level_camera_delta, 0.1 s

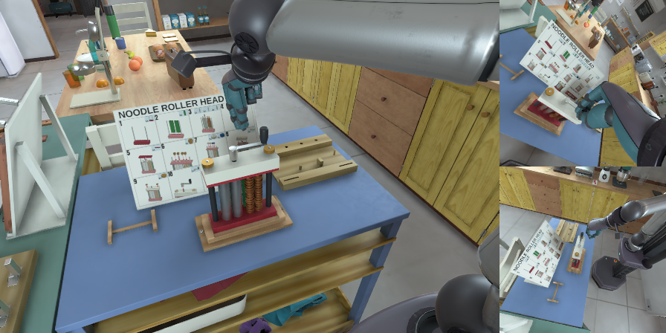R -24 286 508, 9 99 6, -33 -2 94, 0, tips 15 44 124, 23 50 125, 7 50 125, -10 43 56, -22 42 51. Base. Camera 645, -2 61 79, 100 3 0

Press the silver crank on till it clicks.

R503499494499500500501t501502499i501499500m499499500r500501498l500500499 B500500500
